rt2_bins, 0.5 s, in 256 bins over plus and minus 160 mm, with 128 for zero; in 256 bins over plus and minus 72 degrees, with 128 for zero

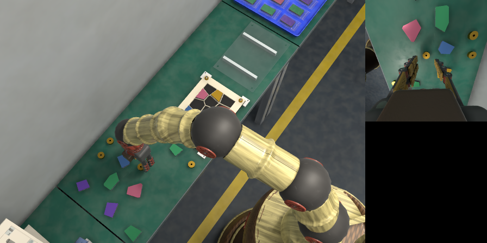R 618 -41 62, -1 -1 -100, 97 -26 -1, 50. Base. Camera 261 308 1520, 18 -34 -92, -92 -40 -3

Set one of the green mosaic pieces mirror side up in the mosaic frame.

0 181 198 128 128 128 128 159 128 128 128
